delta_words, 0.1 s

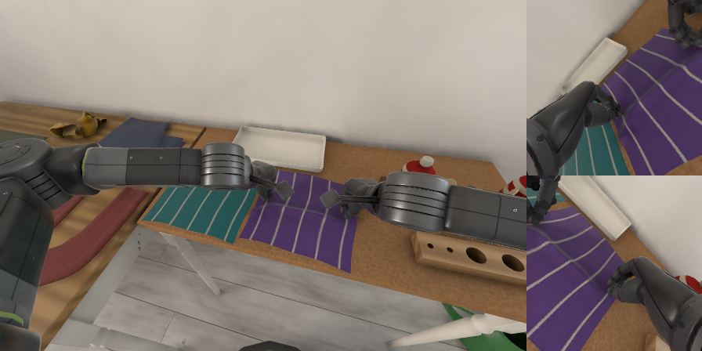R 184 433 271, 0 100 0, 8 0 100, 0, tips 16 45 125, 24 60 126, 6 56 125, -10 40 66, -22 39 59. L -14 434 327, 0 100 0, -45 0 -89, 0, tips 15 -49 124, 24 -48 125, 7 -53 125, -9 -40 62, -21 -39 56. Base. Head 12 36. Camera 453, -3 73 68, 100 4 0

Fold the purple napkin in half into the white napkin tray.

R left 1 up 16 away 1 tipaway 0t503526485i497485494m499484492r500500497l501501498 L up 16 away 1 tipaway 0 open 1t505466481i493515492m497518490r500500497l500500498 B500500500 E500500
